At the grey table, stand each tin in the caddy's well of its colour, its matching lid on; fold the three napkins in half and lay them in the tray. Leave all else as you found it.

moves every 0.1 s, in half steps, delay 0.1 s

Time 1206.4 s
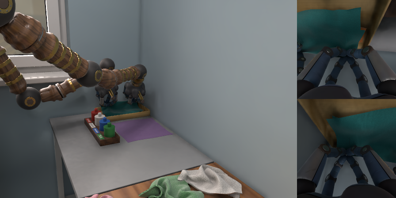C517 R478618637484579559408467519008t500485675i513498674m499512674r488500673e439553502 L440618617493590542468538413005t500514675i512502675m499489674r488500676e360591538

R512442469486502494500e501494504 L514446465490502487500
R515440466486500494500 L514444462492502486500
R514438465487500493500 L515444461493502484500
R517440462489500494500 L517446459496502484500
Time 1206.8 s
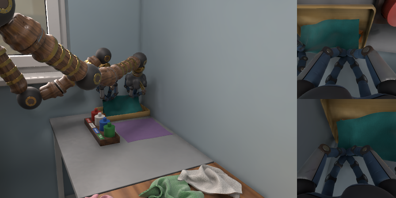C517 R481606630489585552406474523008t500485675i513498674m499512674r488500673e439555501 L444606609504593537471536412005t500514675i512502675m499489674r488500676e361591538

R518444458490500495500 L518450455498504486500
R521448453493500496500 L518454452500504486500
R521450450493500496500 L520454448502502487500
R524460447494502497500 L520462448502502490500
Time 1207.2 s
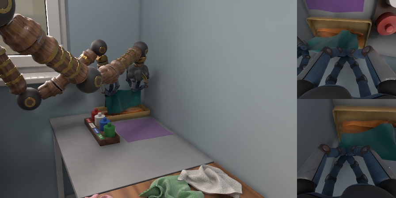C517 R485594620493588547405479525008t500485675i513498674m499512674r488500673e441558498 L448596599515592536473539412005t500514675i512502675m499489674r488500676e361591535

R527474444 L521476453502502493500
R527486441499502499500 L520488457
R529492440500504500500 L517494459500504500500
R529494440499508501500 L518494461501510501500
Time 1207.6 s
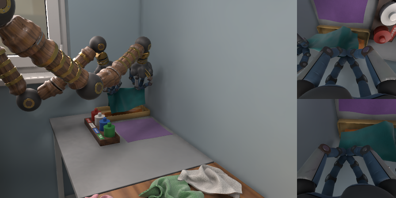C517 R491590607495589546406481528008t500485675i513498674m499512674r488500673e442564491 L453593589519591537472541413005t500514675i512502675m499489674r488500676e362591533

R529496437499514501500 L517494462501514501500
R529496437500516503500e495526474 L517496465501518501500
R527496436500518503500 L517496465503520503500
R526496434499522501500 L517496465503520503500
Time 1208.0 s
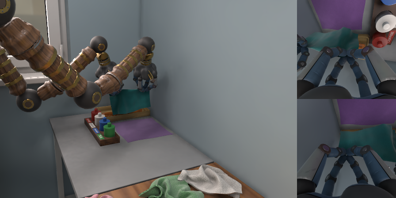C517 R497590595499589547409479537008t500485675i513498674m499512674r488500673e442569486 L457592582521591536462542417005t500514675i512502675m499489674r488500676e363592532

R527496433499524501500 L518496467503522503500
R526498431500524503500 L518496469503524503500
R525498433500524503500 L518496469503524503500
R520498434500524503500 L519498468503524503500
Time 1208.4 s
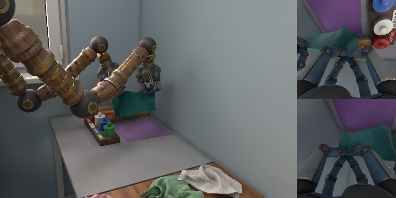C517 R504589580506588546418478553008t500485675i513498674m499512674r488500673e440576479 L461591575525591534447542426005t500514675i512502675m499489674r488500676e364591531

R520498434500524503500 L519498468503524503500
R520498434500524503500 L518498467504524502500
R517498437500522503500 L518498464503522500500
R516498438500522500500 L518498464501522501500
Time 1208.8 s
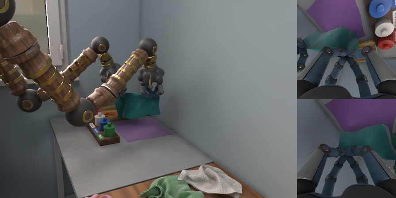C517 R509589564513588545431476568008t500485675i513498674m499512674r488500673e437582470 L467591567530590531432543440005t500514675i512502675m499489674r488500676e364591529

R516500435500520500500 L518498464503520503500i492498496
R515500434500520503500 L517500462504520502500
R512500434500520503500 L517500459504520502500
R508502432500520503500 L515500461503520503500
